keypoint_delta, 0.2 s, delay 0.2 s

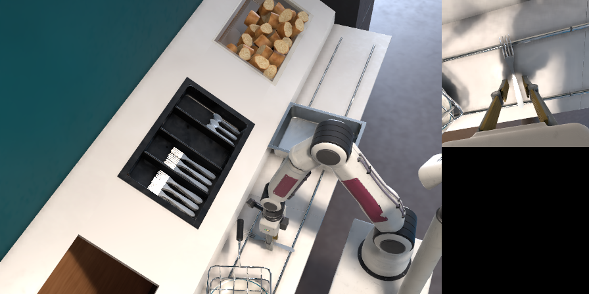R 83 1621 909, 0 100 0, 42 0 91, 37. Camera 1643, -5 77 64, 100 6 0

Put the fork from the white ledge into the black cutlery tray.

R500501500516499533485499467
